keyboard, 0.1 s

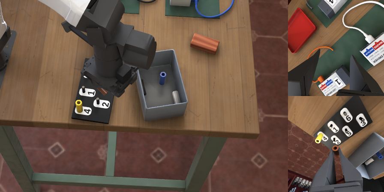R -59 954 539, 5 99 -10, 62 5 78, 14. L 7 945 1209, 48 86 -14, -77 34 -54, 75. Camera 1866, 4 88 47, 100 -5 0

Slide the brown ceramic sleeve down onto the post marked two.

R> a5 f3 s1 i1 q1 x2
